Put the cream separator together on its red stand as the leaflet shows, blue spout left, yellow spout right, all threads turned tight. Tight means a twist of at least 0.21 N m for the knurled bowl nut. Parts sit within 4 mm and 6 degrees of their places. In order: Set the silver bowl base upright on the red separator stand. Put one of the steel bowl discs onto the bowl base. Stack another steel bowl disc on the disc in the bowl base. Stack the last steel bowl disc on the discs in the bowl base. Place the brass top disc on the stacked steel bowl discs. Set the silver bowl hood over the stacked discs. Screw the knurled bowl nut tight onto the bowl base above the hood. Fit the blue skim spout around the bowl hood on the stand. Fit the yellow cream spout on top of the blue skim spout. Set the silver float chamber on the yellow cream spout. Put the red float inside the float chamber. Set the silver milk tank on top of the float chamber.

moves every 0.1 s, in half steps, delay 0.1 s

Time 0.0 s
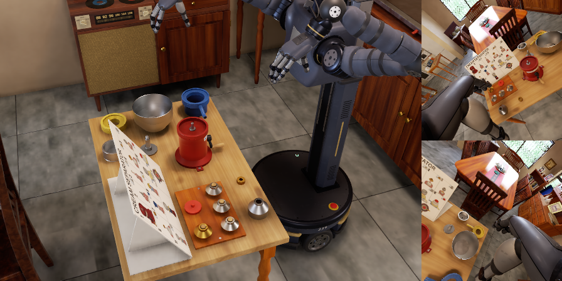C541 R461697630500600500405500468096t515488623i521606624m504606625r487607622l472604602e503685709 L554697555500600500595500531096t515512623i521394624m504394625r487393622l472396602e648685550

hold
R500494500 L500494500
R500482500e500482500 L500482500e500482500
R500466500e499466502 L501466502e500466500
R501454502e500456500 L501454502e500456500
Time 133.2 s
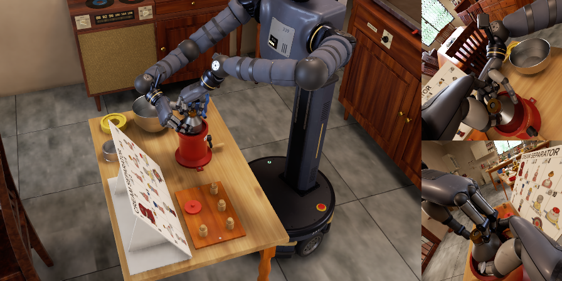C541 R475765580586550491490500401060t516508624i524584625m507582625r490543556l478542551e472751678 L478753580500600500600500504032t515477625i524430625m507430625r490460566l478461559e564685532

L496500501499398498500
L498502499498394499500
L498502499498394499500e427498562
L500500500499398498500
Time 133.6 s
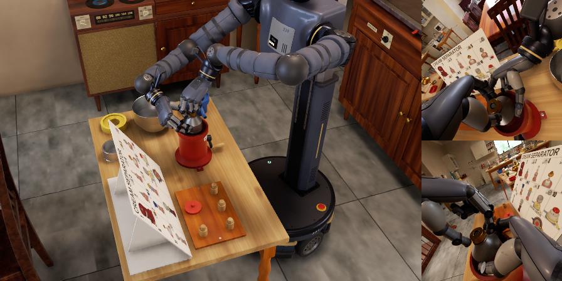C541 R475765580586550491490500401060t515508624i524584625m507582625r490543556l478542551e472751678 L478753580500600500570500571032t515476625i524430625m507430625r490460566l478461559e550685541

L501500502499432498500
L501502502499472498500
hold
hold
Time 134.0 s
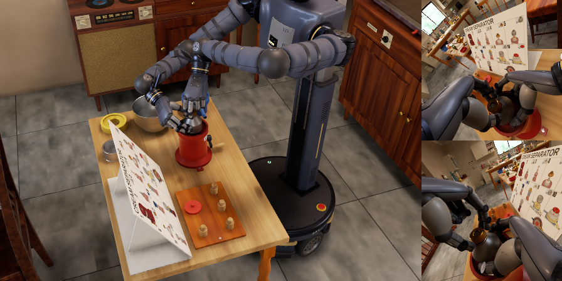C541 R475765580586550491490500401060t515508624i524584625m507582625r490543556l478542551e472751678 L478753581500600500527500596032t515476625i524430625m507430625r490460566l478461559e541686550

Lt500496500i500502500m500503500
Lt500494500i500505500m500505500
L499500498t500494500m500505500
Lt500499500i500505500m500505500
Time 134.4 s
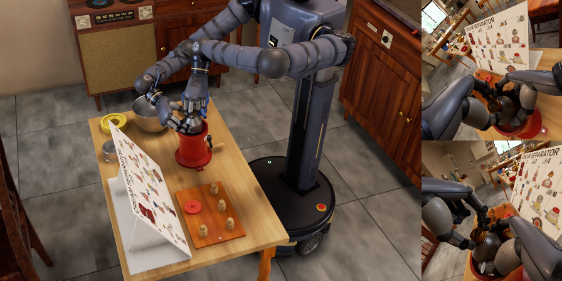C541 R475765580586550491490500401060t515508624i524584625m507582625r490543556l478542551e472751678 L478753581500600500526500596025t515473625i524433625m507434626r490460566l478461559e541686550

Lt500497499i499500500m500501499
Lt500492498i499502500m499503499r500500499l501500499
Lt501488497i499503499m499504498r500500497l501500497
hold
L499500498500504500500i500504499r500500497l501500497
L499500498500536500500r500500497l501500498e523490478
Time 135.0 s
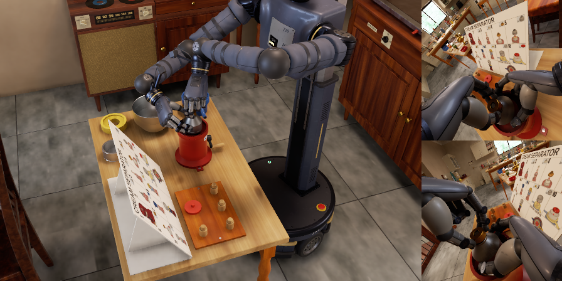C541 R475765580586550491490500401060t515508624i524584625m507582625r490543556l478542551e472751678 L478753581500600500526500596023t515472625i524434625m506435625r490460563l479461557e541686550

L499500498500578500500l501499498
L501500498500602500500t500490498r500500497l500500498e567494440
L501502498502606499500
L500500500502604501500t499490498r500499497l500500498e573510444
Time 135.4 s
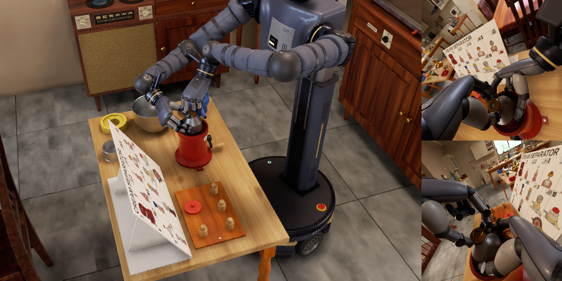C541 R475765580586550491490500401060t515508624i524584625m507582625r490543556l478542551e472751678 L478753580501600500570500572022t516472625i524434626m506435625r490460561l479460554e550685542

L498500501502602501500
L500500500501594502500e551502470
L500502500501580502500i499505499r500499498l500499499
L498500501502572499500
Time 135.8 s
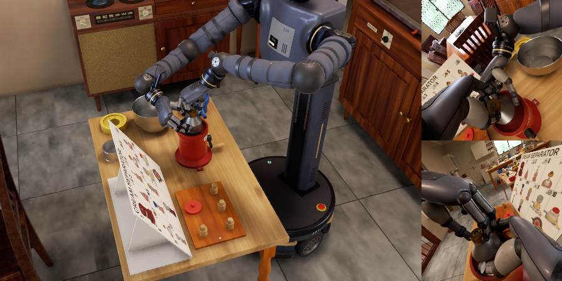C541 R475765580586550491490500401060t515508624i524584625m507582625r490543556l478542551e472751678 L478753580500600499600500504022t515471625i524434626m506435625r490459558l479460553e564686532

L498500501502570499500
L500500500501570502500r499499499l500499499e504528493
L500500500501570502500
L498500501500574500500e484548501
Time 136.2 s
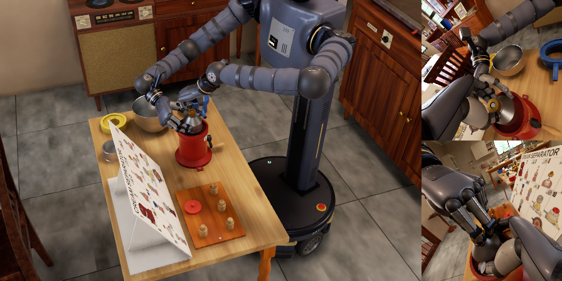C541 R475765580586550491490500401060t515508624i524584625m507582625r490543556l478542551e472751678 L478753580500600500588500452022t515472625i524434626m506435625r490458556l478459552e567690529

L500500500500580500500
L500502500500586500500
Re500502500 L500502500500596500500e436534536
L500500500500604500500
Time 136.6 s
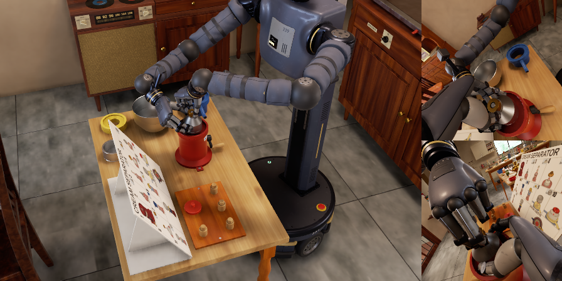C541 R475765580586550491490500401060t515508624i524584625m507582625r490543556l478542551e472751678 L478753580500600500545500411022t515472625i524434626m506435625r490458556l478459551e560701532

L498500501500606500500e415512564
L500502500500608500500
L502502499498608501500e420496581
Rt499537493 L500500500498596499500
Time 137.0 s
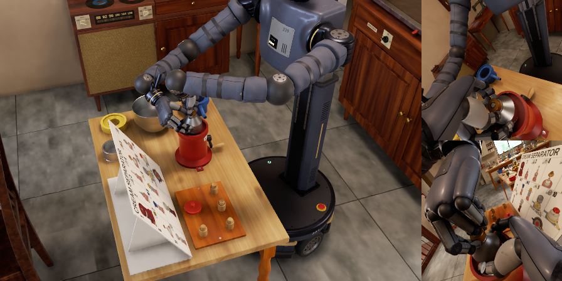C541 R475765580586550491490500401060t515508624i524584625m507582625r490543556l478542551e472751678 L478753580500600501467501406022t515472625i524434626m506435625r490458556l478459551e543705545

L500500500498556499500
L502500499498520499500
L501500498498504501500
Lt498490497m501503499r500499500
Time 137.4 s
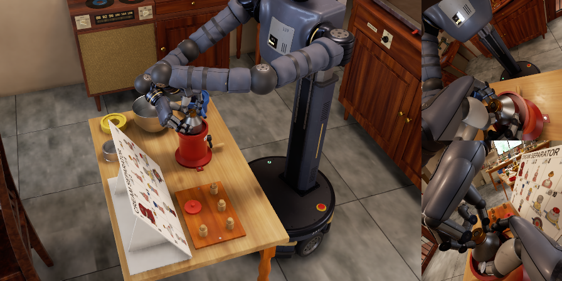C541 R475765580586550491490500401060t515508624i524584625m507582625r490543556l478542551e472751678 L478753581500600501429501430023t515472625i524435626m506435625r490458556l478459551e534704556

Lt499493498i500503499m501502499
Lt500498500i500501500m500501500r500500499
L501500498498496501500t500501500i500499500m499499500r500501500
L501500498498490501500t500502500i500497500m499498500
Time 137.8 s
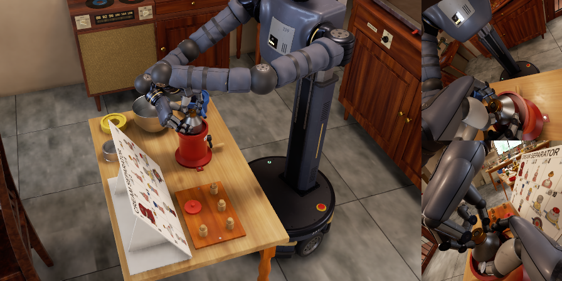C541 R475765580586550491490500401060t515508624i524584625m507582625r490543556l478542551e472751678 L478753581500600501429500430023t515473625i524435626m506435625r490457556l478459551e534704556

L499500498499478498500t501503500i500496500m500496500
L499502498499444498500t501504500i500496500m500496500e533500457
L500502500500414500500
Re499502502 L501500498501402502500m500499500r500501502l500501501e576498420
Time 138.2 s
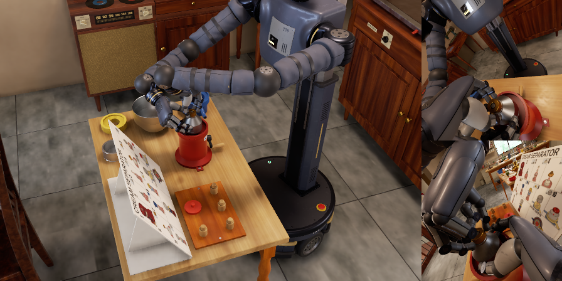C541 R475765580586550491490500401060t515508624i524584625m507582625r490543556l478542551e472750678 L478754581500600499446500416031t515476625i524431626m505431625r490458556l478459551e538704551

L501500498501398502500t500499500r500501504l501503503
L500498500500396500500m501500500l501502505
L500498500500400500500i500501500r500501506e578478447
Re504506499 L500500500501406502500l500500502e565460461
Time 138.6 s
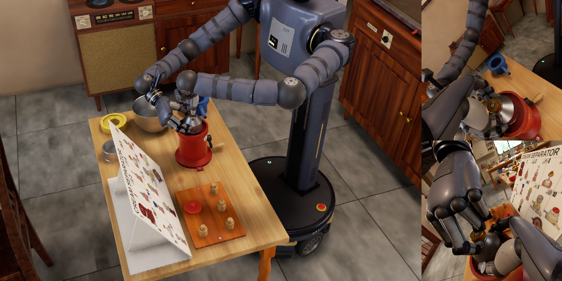C541 R475765580586550491490500401060t515508624i524584625m507582625r490543556l478542551e472750678 L478753580501600499520499402033t516477625i524430626m506430625r490459559l479461554e554704535

L500500500501412502500r500500504l500499503e553442475
L500500500502422501500r500500502e533432492
L498498501502432501500r500500502l500500503
L498500501500436500500
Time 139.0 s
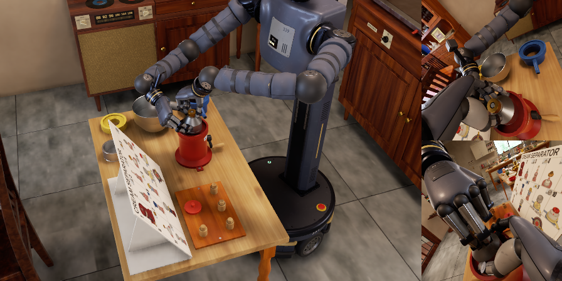C541 R475765580586550491490500401060t515508624i524584625m507582625r490543556l478542551e472751678 L478753580500600500576500435032t516477625i524430626m506430625r490460564l478460558e566692530

L500500500500436500500r500500501
Rt500537493i498480497m500484497 L501502502500438500500e495474510
L499502502500438500500e491518499
L498500499500432500500e483532499
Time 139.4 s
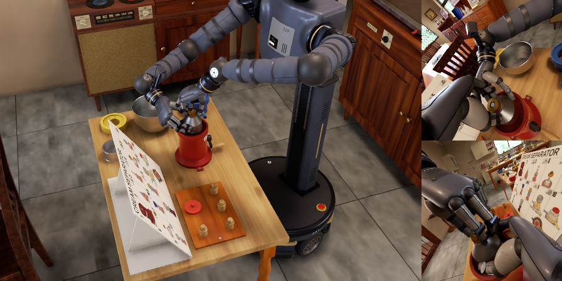C541 R475765580586550491490500401060t515508624i524584625m507582625r490543556l478542551e472751678 L478753581500600500598500478032t516477625i524430626m506430625r490460566l478461559e566681532

L497500497500420500500l501500500
L498500499499408498500
L498500501499402498500e435486547
L498500501498408501500
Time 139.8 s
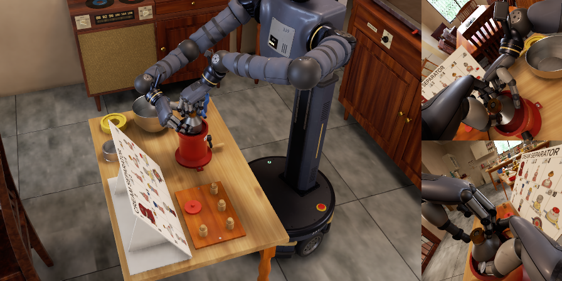C541 R475765580586550491490500401060t516508624i524584625m508582625r490543556l478542551e472751678 L478753580500600500593500537032t516477625i524430626m506430625r490460566l479461559e559684535

L500500500498444501500
hold
hold
hold
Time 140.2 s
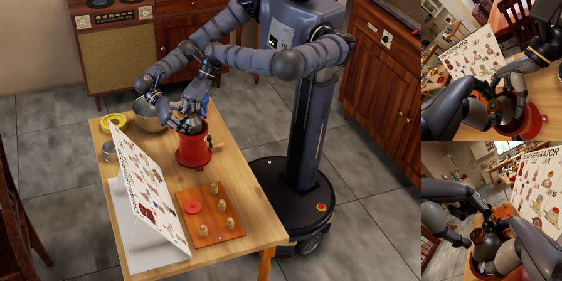C541 R475765580586550491490500401060t516508625i524584625m508582625r490543556l478542551e472751678 L478753581499600500569501573032t516477625i524430626m506430625r490460566l479461559e550683542

L498502499t499493500i500506500m500505500
L496502499
Lt500493500i500507500m500506500
L499500498500506500500t500496498i500502499m500501499
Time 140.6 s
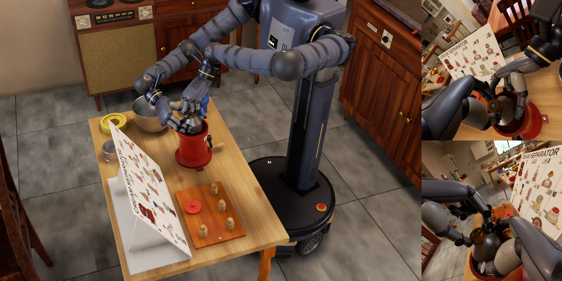C541 R475765580586550491490500401060t516508625i524584625m508582625r490543556l478542551e472751678 L478753580500600500569500573025t515474625i524434626m506434626r490460566l479461559e550683542

L499500498502540499500t501491498i499503499m500502499r500500499l500500499
L499502498502578499500t501489497i499504498r500500497l500500497e554504458
L501500498500596500500m500503499
L500500500501596502500i499505499r500500497
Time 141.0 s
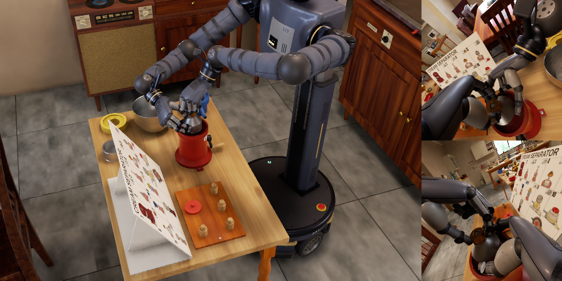C541 R475765580586550491490500401060t516508625i524584625m508582625r490543556l478542551e472751678 L478754580501600500587499549023t515473625i524435626m506435625r490460565l479461558e556684537

L498500501502586501500r500500497l501499498e544500474
L498500501502576501500l501499498
Rt500536493i498482497 L498500501501570502500r500500497l501499498
L499500498500568500500r500500497l500500498
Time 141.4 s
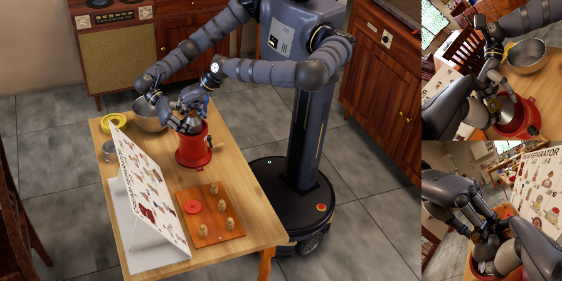C541 R475765580586550491490500401060t516508624i525584625m508582625r490543556l478542551e472751678 L478754580500600500599500485023t515472625i524435626m506435625r490460561l479460555e566685531

L499500498500568500500e499556490
L498500501500572500500t497491497i500507498r500499498l500500498e489588493
Re502504499 L500500500500580500500e478608503
L502500499501578502500
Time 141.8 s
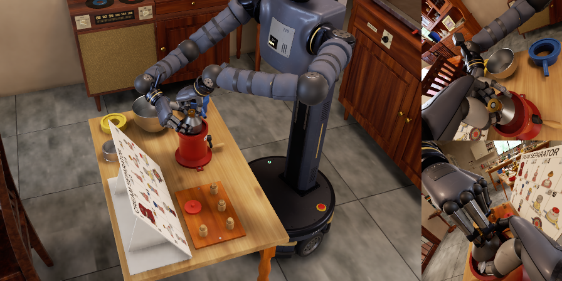C541 R475765580586550491490500401060t516508624i525584625m508582625r490543556l478542551e472751678 L477754580501600500578499437022t517472625i524434626m506436625r490460558l479460553e566698529

Rt499535494m499485497 L501500502501550502500t496491498r499499499l500499499
hold
Lt496491498i499504499
L499500498r500499499l500499499
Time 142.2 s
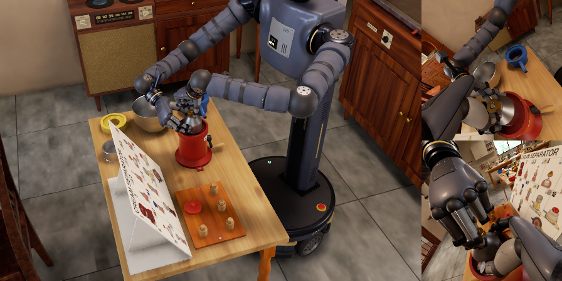C541 R475765580586550491490500401060t516508625i525584625m507582625r490543556l478542551e472751678 L478754581500600500549500413022t516472624i524436625m506435625r490459557l478459552e561708531

hold
Rt499536493
Lt498482495i499508498m500508497r500499501l501501501
L499500498t499471489i498514495m499514494
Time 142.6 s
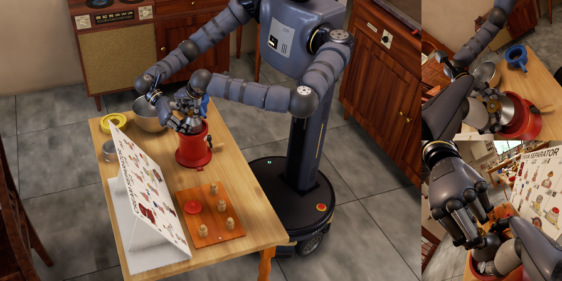C541 R475765580586550491490500401060t516508625i524584625m507582625r490543556l478542551e472751678 L478754580500600500550500413021t516471624i524436625m506435625r490458556l478458551e561708531

Lt500466486i497517494m499516493r500499500l500500501
Lm499517492
Lt500467486i497517494m500518492l500499499
hold
Lr500500499
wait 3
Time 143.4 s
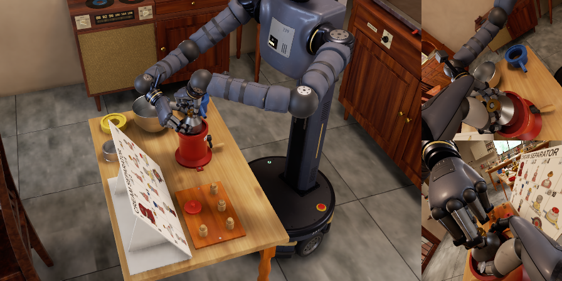C541 R475765580586550491490500401060t517508625i524584625m507582625r490543556l478542551e472751678 L478754580500600500550500413020t516470624i524437625m506435625r490457556l478458551e561708531

L500500500500510500500
L499500498500522500500
L498500499500530500500
Rt497536493 L498500501500532500500
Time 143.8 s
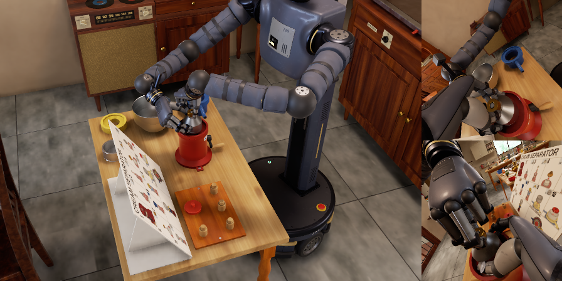C541 R475765580586550491489500401060t517508625i524584625m507582625r490543556l478542551e472751678 L478754580500600500540500408020t517470624i524436625m506435625r490457556l478458551e560708532

L500500500500534500500t497467485m499517492
L500500500500534500500
L498500501500532500500t494467485
L500500500499532498500
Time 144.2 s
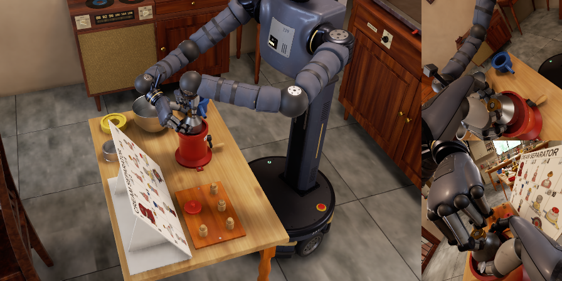C541 R475765580586550490489500401060t516508625i524584625m507582625r490543556l478542551e472751678 L478754580499600500517500401019t519470624i523436626m505436625r490457556l478458551e555710535

L500500500499534498500
L500500500500534500500t491468486i498519493
L500500500500524500500
L500500500499512498500t488468486
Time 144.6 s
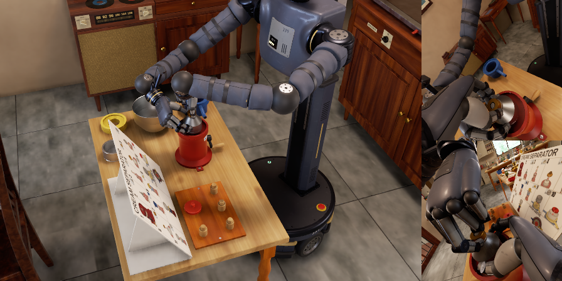C541 R475765580586550490489500401060t516508625i524584625m507582625r490543556l478542551e472751679 L477754580500600501494501400019t522470624i523435626m504437625r490457556l478458551e549711540

Lt487467485
hold
Lt485467485
hold
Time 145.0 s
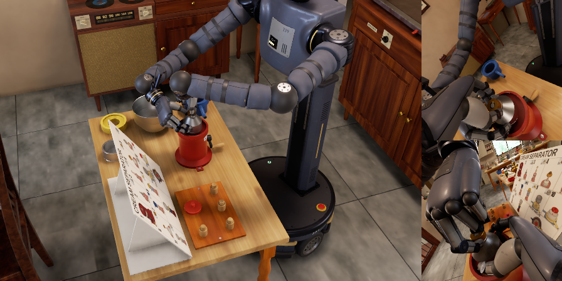C541 R475765580586550490489499401060t516508625i524583625m507582625r490543556l478542551e472751679 L477754580500600501492501400019t522470624i523436626m504437625r490457556l478458551e548711541

hold
L502500499
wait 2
R500500500500500500500
Rt496536493
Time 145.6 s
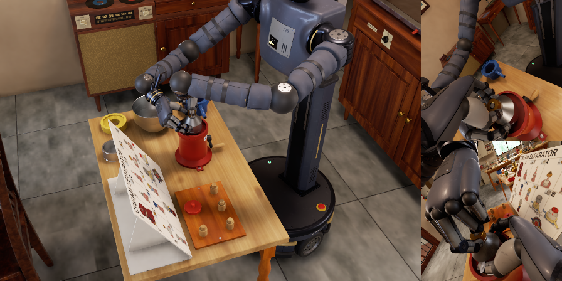C541 R475765580586550490489499401060t516508625i524583625m507582625r490543556l478542551e472751679 L478754580500600500492500400019t521470624i523436626m504436625r490457556l478458551e548711540

hold
hold
R500500500500500500500
hold
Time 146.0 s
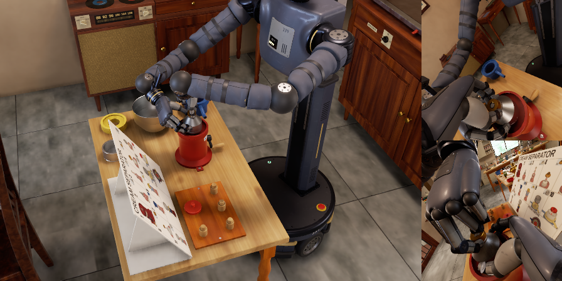C541 R475765580586550488487499401060t516508625i524583625m507582625r490543556l478542551e472752679 L478754580500600500492500400019t520470624i523436626m504436625r490457556l478458551e548711540

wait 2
Rt497532495i499484499m500487498 Lt492470487i498516494
Rt498515499i500493500m500494499 Lt494486496i500507498m501507497
Rt500499500i500501500m500501500 Lt500501500i500499500m500499500
Rt500498500i500502500m500502500 Lt499502500i500498500m500498500
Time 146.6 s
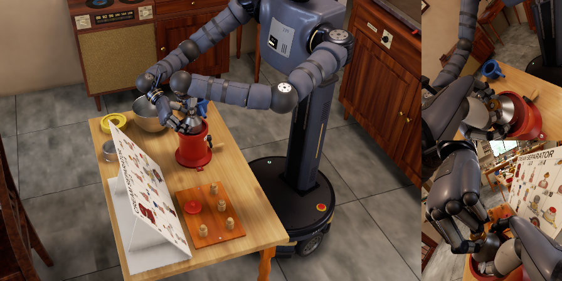C541 R475765580586550487486499401060t516507625i524583625m507582625r490543556l478542551e472752680 L478754580500600500492500400019t520470624i523435626m504436625r490457556l478458551e548711540

Rt500498500i500503500m500503500 Lt499503500i499497500m500496500
Rt500497500i500503500m500504500 Lt498503500i500496500m500496500
Rt500492499i500508500m500509500r500499502l500499501 Lt497509500i500493500m500492500r500501502l500501501
Rt500489499i500512500m500513500r500498506l501498505 Lt495509500m501494501r500502506l501502505
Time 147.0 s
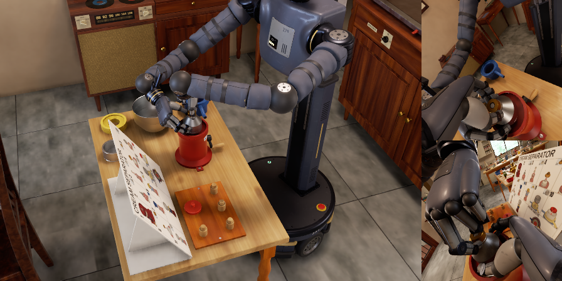C541 R475765580586550488487499401067t516504625i524587625m507585625r490543556l478542551e472752680 L478754580501600500491500400026t521473624i523432626m504433625r490457556l478458551e548711541

Rt499492500r500499504l501499504 Lt496506500i500497500m502496501r500501505l500502504
Rt499497500r500498504l500500505 Lt497501500m502499500r500501503l501502504
Rm499502500r500499505l501499504 Lr500500502l500501504
Rl501499504 Lr500500502l501501504
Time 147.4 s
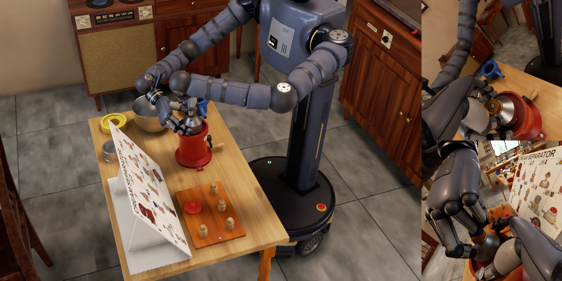C541 R475765580586550489487499401089t515494624i524598625m507598625r490541560l478540555e472752679 L478754580501600500491500400040t516481624i523427626m505427626r490459561l478460555e548711541

Lr500500502l500500503
Rr500500502 Lr500500502
Rl500500501 Lr500500502
R492496500500496500500 L500490500
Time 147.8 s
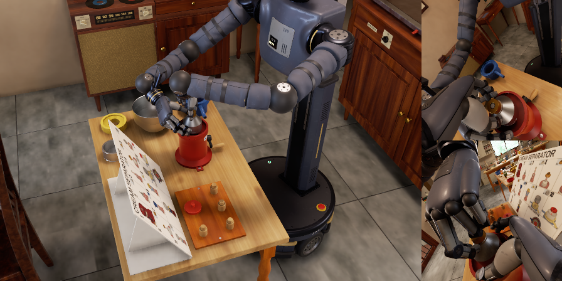C541 R475765580586550489487499401088t515495624i524599625m506598625r490540565l479539559e472752679 L478754580501600500491500400039t515480624i523427626m506427625r490459564l478461559e548711541

R482494503502494499500 L502478499r500501501
R462482505 L500468481500490500500r500501501
R444468509501500502500 L500464454500478500500
R455474522501514510500 L501478429501468502500
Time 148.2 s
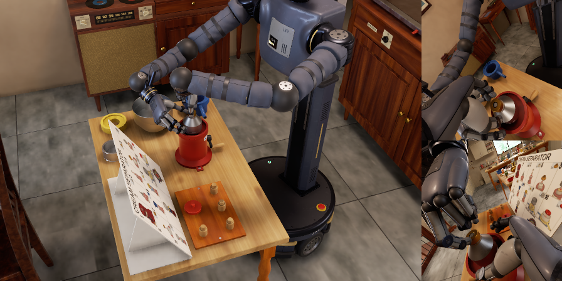C541 R469762581586550491490500401088t515495624i524599625m506598625r490540566l479539560e471749677 L478748577501600500496500400039t515480624i523427626m506427625r490460566l478461559e549709540

R481492541503532518500 L503502413500462500500
R503504558506542521500 L502520405500458500500e547502469
R514508565509546522500 L501530401498454501500
R518512566511548524500 L502538397498452501500
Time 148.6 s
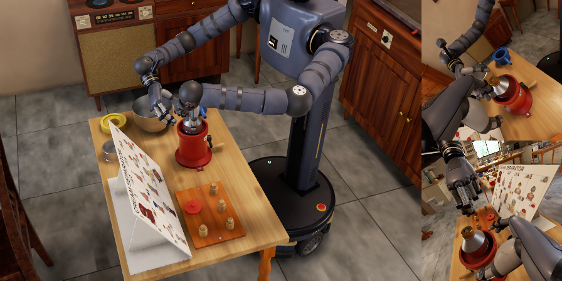C541 R464761590574562473465501406088t515495624i524599625m506598625r490540566l479539560e469749693 L478750557500600500526500403039t515480624i523427626m506427625r490460566l478461559e557708533

R521512563511548524500 L503548394500454500500
R523512560515546521500 L501552395500454500500
R524512558519546519500 L501556401498452501500
R522512558519548519500 L501562408498454501500e525520492
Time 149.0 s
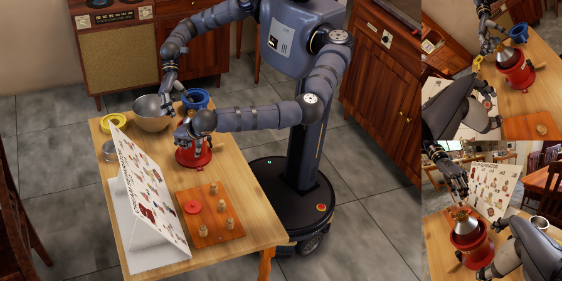C541 R468765604549576458434501425088t515495624i524599625m506598625r490540566l479539560e471747719 L478760534500600501559500419039t515480624i523427626m506427625r490460566l478461559e566713529

R520514559520548517500 L502570411498454501500e517522495
R519514557523550514500 L502574424498456501500e514528498
R518514553525550513500 L499576444500460500500e511532503
R516516554526550511500 L499566463500468500500e509524503
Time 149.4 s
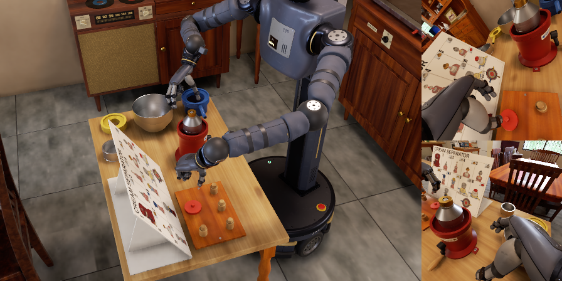C541 R471768617522588457411500455088t515495624i524599625m506598625r490540566l479539560e474748727 L479776516501600500583500444039t515480624i523427626m506427625r490460566l478461559e569718528

R517516555528550508500 L499548484498478501500
R518514553526546504500 L501526496498488501500
R516514545524542503500 L500510500
R514514538523538501500e481496451
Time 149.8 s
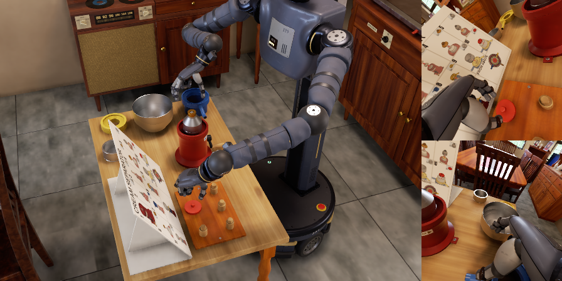C541 R475771629503595469400500490088t515495624i524599625m506598625r490540566l479539560e476753720 L479785512501600500590500457039t515480624i523427626m506427625r490460566l478461559e571722528

R515512527520528498500e442432459
R509508522516522497500e423388467
R503508524514520498500e436388467
R501506525514520498500e454406466
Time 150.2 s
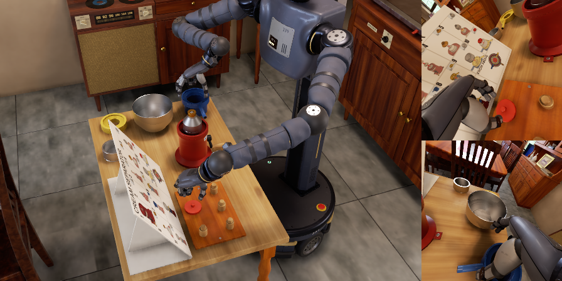C541 R477774636498598480401500511088t515495624i524599625m506598625r490540566l479539560e466742712 L479785512500600500590500457039t515480624i523427626m506427625r490460566l478461559e571722529

R503506522513520496500e468422464
R505506524513522496500e476428461
R510510533517530495500e480430454
R509510535519532494500e487442456
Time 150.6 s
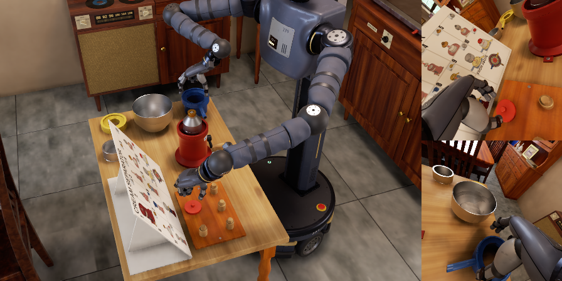C541 R478776642498600490404501528088t515495624i524599625m506598625r490540566l479539560e458723705 L479785512500600500590500457039t515480624i523427626m506427625r490460566l478461559e571722529

R506506527515524495500e493462471
R505502515510514497500e497484484
R502502506504506499500e500496492
hold
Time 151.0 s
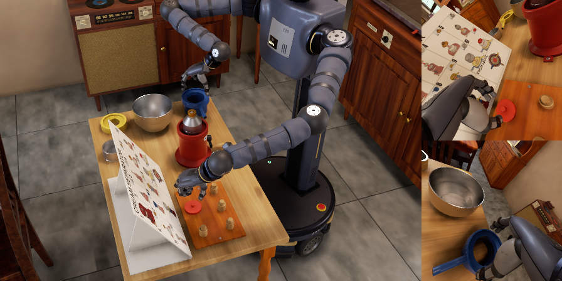C541 R479777647499600500410499543088t515495624i524599625m506598625r490540566l479539560e456715698 L479785512500600500590500457039t515480624i523427626m506427625r490460566l478461559e571723529

R500500500
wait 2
Rt500494499i499508497m500504499r500500503
Rt499483495i498519492m500514495r499504520l501498509
Rt499475488i497523488m499524489r496535546l498514536
